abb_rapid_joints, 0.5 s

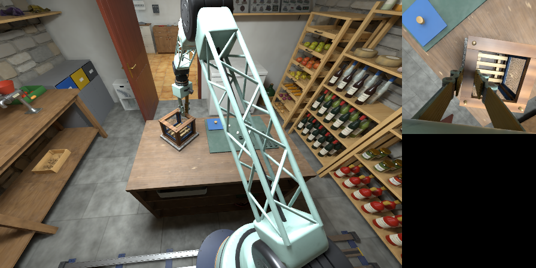R joints -16 53 78 1 49 150, 920 262 1051, -1 1 -100, -71 70 1, 31. Torso joints 278. Base. Head -5 47. Camera 60 204 1707, 68 -6 -73, -8 -100 0
MoveAbsJ [-16.2,52.7,78.2,0.8,49.2,150.4], vmax, fine, tool0;
g_MoveTo 31.0;
Set_torso [277.6];
Set_base [0.0,0.0,0.0];
Set_head [-4.6,46.7];

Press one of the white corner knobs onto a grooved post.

g_MoveTo 42.3;
Set_base [0.0,0.1,0.0];
Set_head [-4.7,46.7];
